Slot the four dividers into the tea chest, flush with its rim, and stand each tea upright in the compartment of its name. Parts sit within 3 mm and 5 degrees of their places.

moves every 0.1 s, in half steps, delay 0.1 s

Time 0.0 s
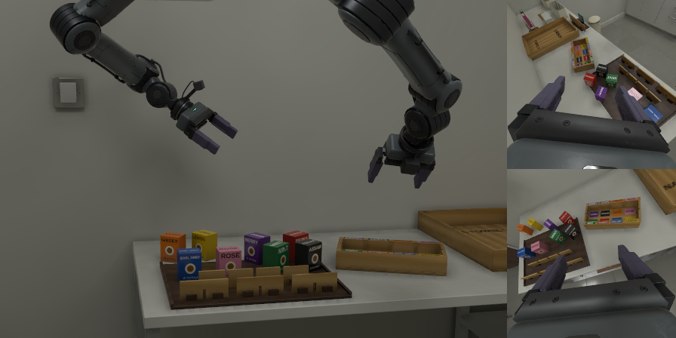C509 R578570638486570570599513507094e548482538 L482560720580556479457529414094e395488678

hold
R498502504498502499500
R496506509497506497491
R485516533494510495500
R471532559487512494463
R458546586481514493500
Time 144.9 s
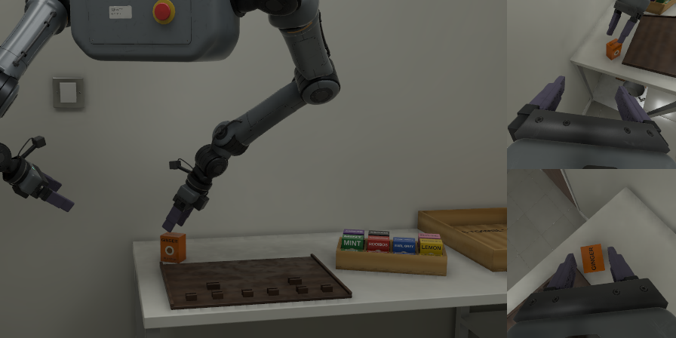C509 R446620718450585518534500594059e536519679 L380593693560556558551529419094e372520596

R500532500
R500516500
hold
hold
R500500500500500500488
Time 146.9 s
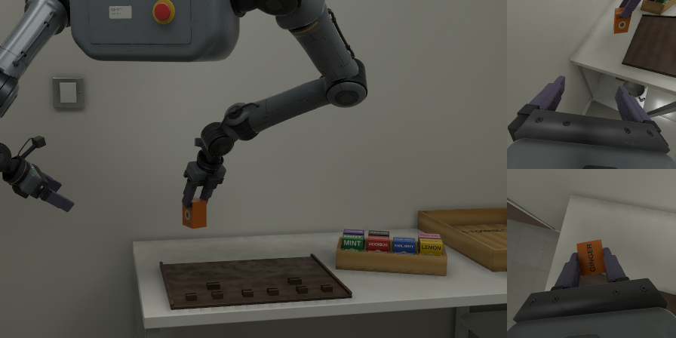C509 R462601720471585544584500555043e553518670 L380593692560556558551529419094e372520596

R575484504500536500500
R582488505500536500500
R586492504500538500500
R590498502500538500500
R588500501500538500500
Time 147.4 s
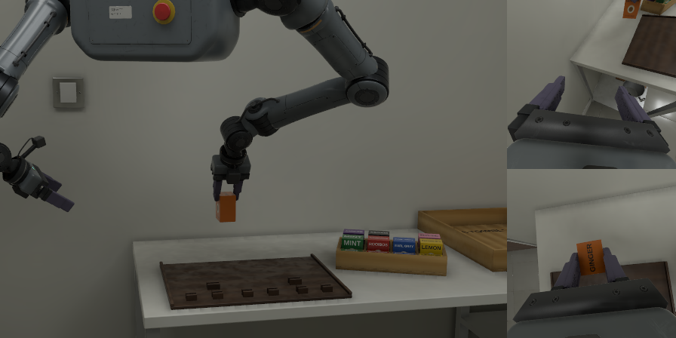C509 R487598721490585552598501518043e567516658 L380593692560556558551529419094e372520596

R585500502501538498500
R584500504501538498500
R583500501500538500500
R584500499500538500500
R584500499500536500500
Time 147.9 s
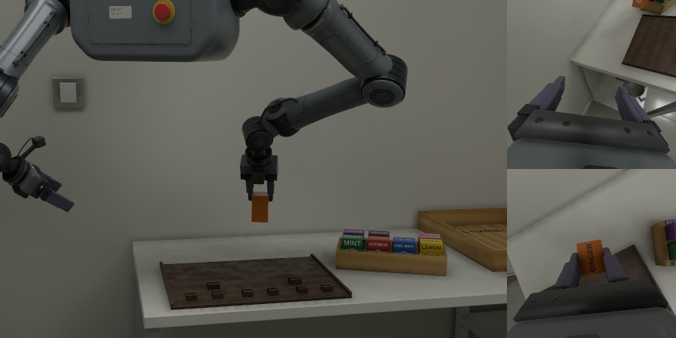C509 R510598721509585552598501482043e574516648 L380593692560556558551529419094e372520596

R585500502500536500500
R584500499500538500500
R584500499501538498500
R584500499501538498500
R584500499500538500500
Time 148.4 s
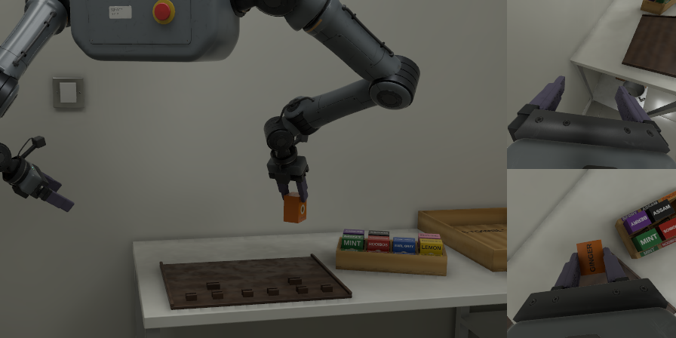C509 R533598720527585546586501449043e577517639 L380593692560556558551529419094e372520596

R582500498498538499500
R583500496498538499500
R582500498500538500500
R583500496501538498500
R583500496501536498500
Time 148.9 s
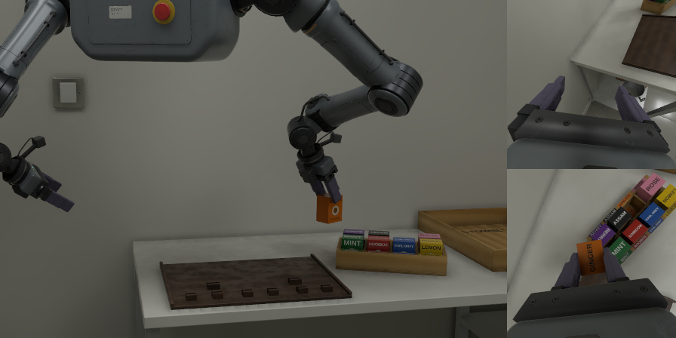C509 R557598719542585533562500421043e575520634 L380593692560556558551529419094e372520596

R589500497500534500500
R600500498500534500500
R605502498500536500500
R603504497500538500500
R592506496498538499500
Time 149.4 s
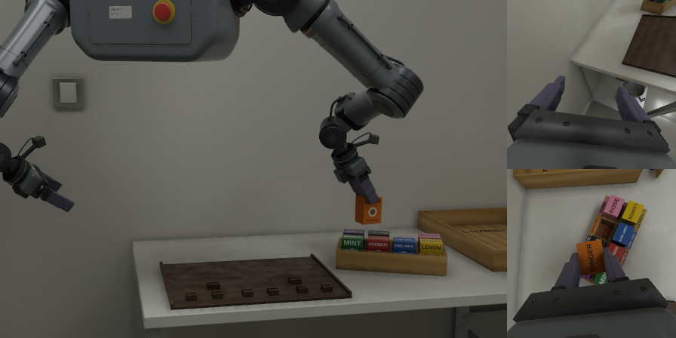C509 R584598718550585517532501405043e575520634 L380593692560556558551529419094e372520596

R580510497500536500500
R565512497500536500500
R553512496501538498500
R537512497501538498500
R526514496500534500500
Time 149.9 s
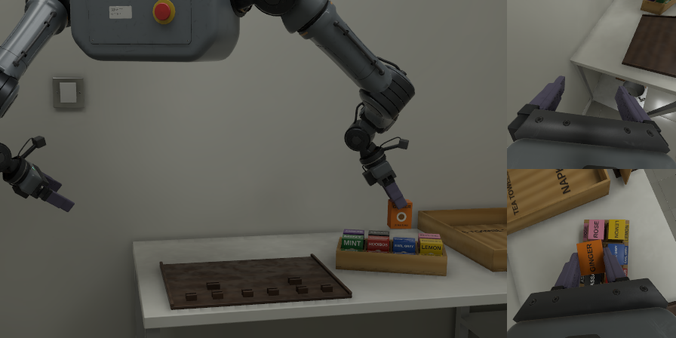C509 R600601717553585500500501400043e572522639 L380593692560556558551529419094e372520596

R512512497500526500500
R505510498500518500500
R501510498498508499500
R500508500
hold
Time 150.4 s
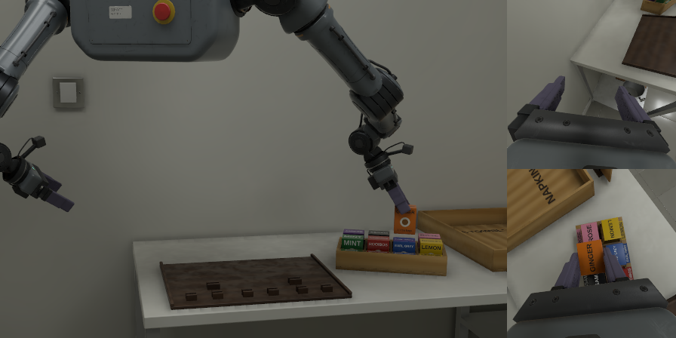C509 R603604716552585490482500402043e568523646 L380593692560556558551529419094e372520596

R500500500
hold
hold
R500514500
R500528500
R498534499
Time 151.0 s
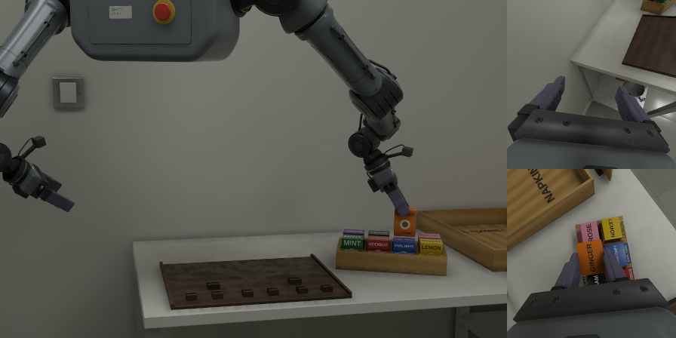C509 R603608716552585490482500402043e567523647 L380593692560556558551529419094e372520596

R497534501503500499500
R499538502
R499544502
R499542502
R500536500
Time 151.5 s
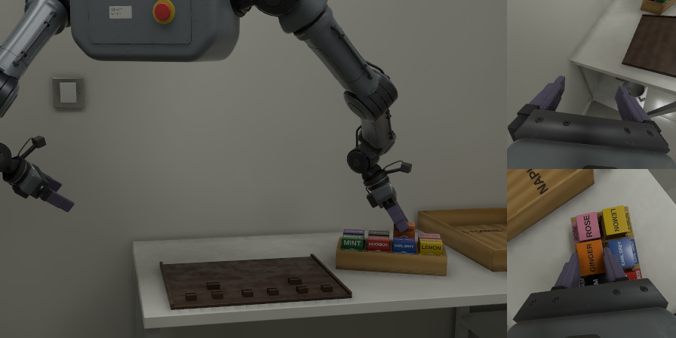C509 R602619717552585491482501402043e564524650 L380593692560556558551529419094e372520596

R500530500
R499524502500500500504
hold
R500502500
hold
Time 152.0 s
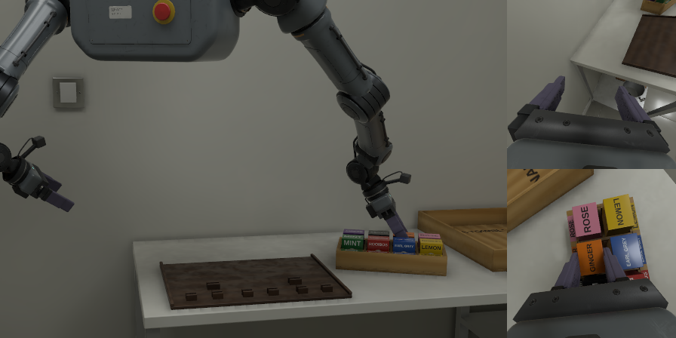C509 R602624717552585491482501402043e562525653 L380593692560556558551529419094e372520596

hold
hold
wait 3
R500480500
R500456500500500500503
R500436500
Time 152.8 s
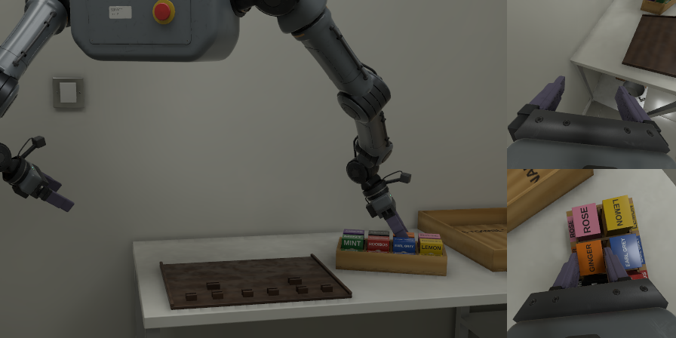C509 R602622717552585491482500402047e563524652 L380593692560556558551529419094e372520596

R497426501499500502518
R480420504
R461420508500500500530
R437434513
R420452516500500500512e440542510
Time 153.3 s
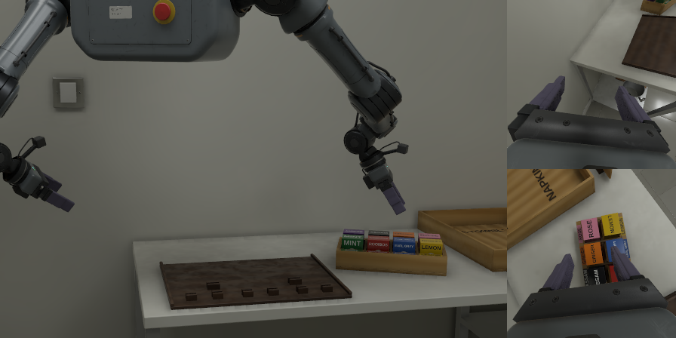C509 R598602718552585491482501402076e566525646 L381593692560556558551529419094e372520596

R413466517e423552504
R416472514498502499505e420552501
R432478508
R453486507
R476496504
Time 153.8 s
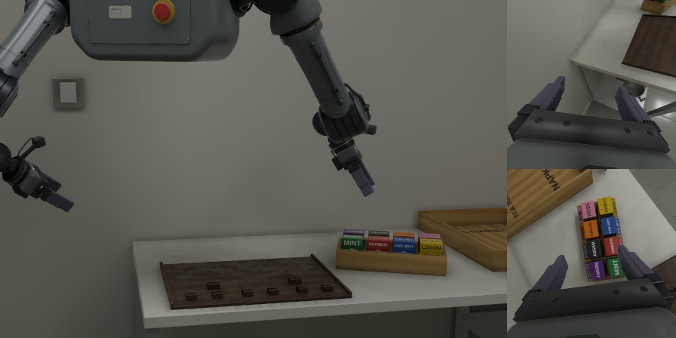C509 R576591722552585491482501402094e547537647 L380593692560556558551529419094e372520596

R492502503
R498504499
R500502500
hold
hold
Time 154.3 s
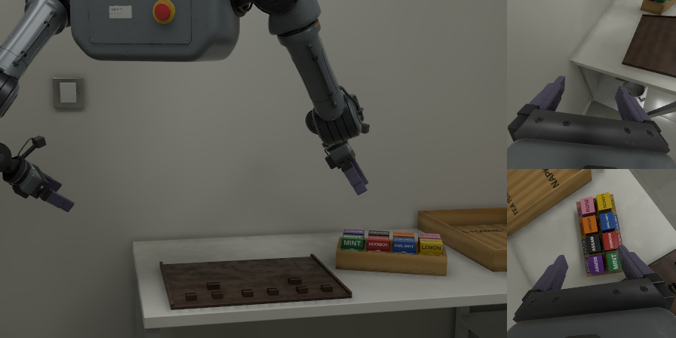C509 R574591722552585491482501402094e547537647 L380593692560556558551529419094e372520596

hold
hold
hold
hold
hold
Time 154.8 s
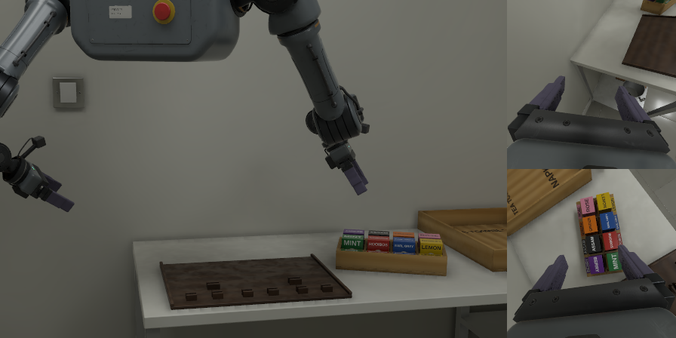C509 R574591722552585491482501402094e547537647 L380593692560556558551529419094e372520596

hold
hold
hold
hold
hold
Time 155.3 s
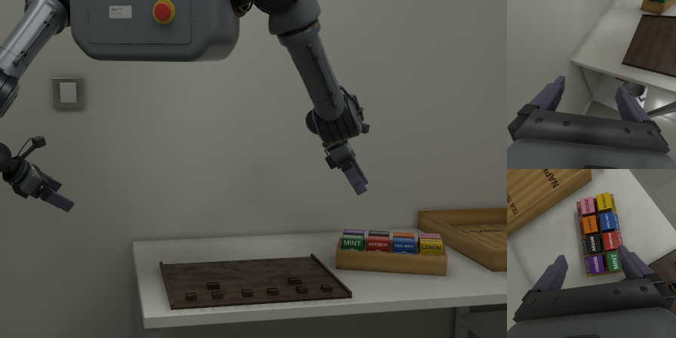C509 R574591722552585491482501402094e547537647 L380593692560556558551529419094e372520596

done
